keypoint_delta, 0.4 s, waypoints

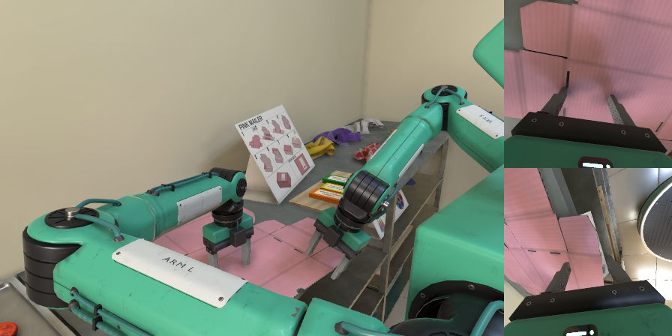R 149 480 695, -36 91 18, 62 38 -69, 70. L -68 486 695, 0 100 0, 76 0 65, 79. Base. Camera 501, -1 33 94, 100 4 0

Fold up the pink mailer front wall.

R500498507483488498485499507 L500518501503500500496498494 B500500500
